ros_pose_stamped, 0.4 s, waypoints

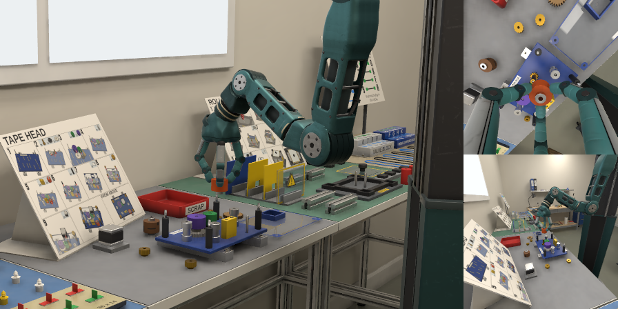R 357 -242 1000, 1 -1 -100, -91 41 -1, 35, tips 0 -26 151, 22 13 151, -22 13 151. Base. Camera 201 1552 1401, 7 -98 -19, -100 -8 3
pose: {position: {x: 0.3574, y: -0.2416, z: 1.0002}, orientation: {x: -0.542, y: 0.841, z: -0.006, w: 0.001}}
gripper: {position: 0.0351}
thumb: {thumb_x: 0.0000, thumb_y: -0.0261, thumb_z: 0.1511}
index: {index_x: 0.0223, index_y: 0.0129, index_z: 0.1512}
middle: {middle_x: -0.0222, middle_y: 0.0128, middle_z: 0.1512}
base: {forward: 0.0000, left: 0.0000, turn_left: 0.000}

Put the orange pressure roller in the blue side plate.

pose: {position: {x: 0.2962, y: -0.2087, z: 1.0070}, orientation: {x: -0.487, y: 0.873, z: 0.000, w: 0.002}}
gripper: {position: 0.0206}
thumb: {thumb_x: 0.0000, thumb_y: -0.0193, thumb_z: 0.1484}
index: {index_x: 0.0127, index_y: 0.0071, index_z: 0.1475}
middle: {middle_x: -0.0131, middle_y: 0.0076, middle_z: 0.1475}
